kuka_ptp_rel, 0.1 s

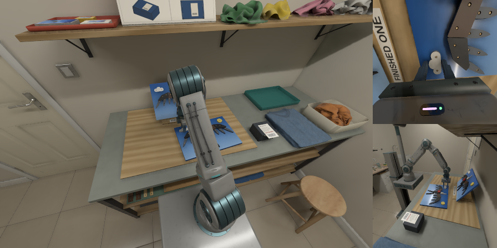R joints -12 40 -15 104 17 38 73, 567 5 872, -1 1 -100, -100 -7 1, 36. Torso joints 532. Base. Head -14 47. Camera 1 130 1543, 66 -17 -73, -25 -97 0

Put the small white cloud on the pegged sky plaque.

PTP_REL {A1 -0.64, A2 -2.18, A3 -0.70, A4 0.61, A5 -0.66, A6 1.56, A7 0.49}
